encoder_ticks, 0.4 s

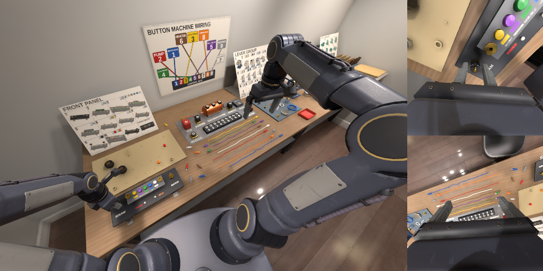R joints 25 2 19 82 -21 94 -8, 381 -366 355, 0 0 -100, 0 100 0, 110. L joints 10 15 -5 130 -33 35 143, 320 289 65, 0 0 -100, -76 -65 0, 33. Torso joints 493. Base. Camera 46 -24 704, 62 -20 -75, -31 -95 0
2334,2072,2261,2980,1814,3113,1955,110,2166,2218,1995,3524,1669,2441,3675,33,493,0,0,2048

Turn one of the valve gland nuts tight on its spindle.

2334,2071,2261,2980,1814,3113,1955,110,2167,2218,1996,3524,1670,2443,3674,0,493,0,0,2048
